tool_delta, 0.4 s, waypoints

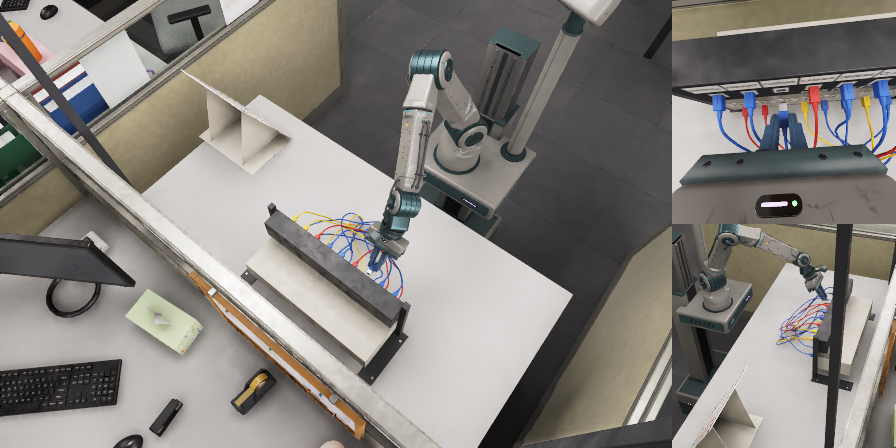R 65 1230 537, -33 86 -40, -77 0 64, 13. Base. Camera 1431, -3 88 48, 100 4 0

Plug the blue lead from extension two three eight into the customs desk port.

R511499504501491499487 B500500500
